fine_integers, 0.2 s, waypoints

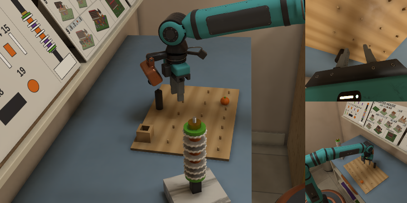R 624 -76 919, 0 1 -100, -54 84 1, 43. Camera 423 1002 1564, 22 -83 -52, -97 -22 -7
62386,-7608,91934,-8839,30090,131,4261

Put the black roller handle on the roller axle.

64461,-13417,88099,-11699,29163,-32,4261
